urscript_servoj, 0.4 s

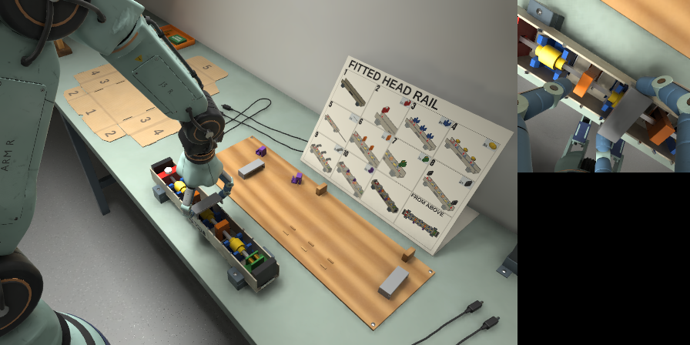R joints 3 17 124 26 29 77, 387 34 83, 6 21 -98, -22 -95 -22, 77, tips 0 -46 147, 41 23 147, -41 23 147. Torso joints 252. Base. Camera -44 -484 752, 57 46 -67, 61 -79 -2
servoj([0.0458, 0.2974, 2.1669, 0.4573, 0.5117, 1.3521])
rq_move(117)
set_thumb([0.000, -0.046, 0.147])
set_index([0.041, 0.023, 0.147])
set_middle([-0.041, 0.023, 0.147])
set_torso([0.252])
set_base([0.000, 0.000, 0.0000])

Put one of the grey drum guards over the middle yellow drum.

servoj([0.0444, 0.3397, 2.1727, 0.4968, 0.4681, 1.3077])
rq_move(143)
set_thumb([0.000, -0.045, 0.147])
set_index([0.028, 0.021, 0.146])
set_middle([-0.027, 0.021, 0.145])
set_base([0.000, 0.000, -0.0001])
